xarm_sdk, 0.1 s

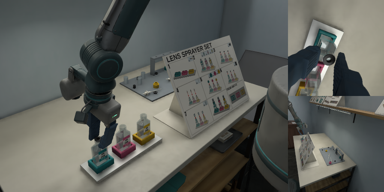R 473 428 116, 26 0 -97, 96 8 25, 29. Base. Camera 2 714 532, 61 -63 -48, -72 -70 -1
arm.set_servo_cartesian([473.3, 428.4, 115.7, 165.2, 1.4, 94.6])
arm.set_gripper_position(270)
base.move(0.0, 0.0, 0.0)

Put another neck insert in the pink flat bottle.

arm.set_servo_cartesian([480.4, 419.9, 136.5, 165.6, 1.4, 96.4])
base.move(0.2, 0.0, 0.0)
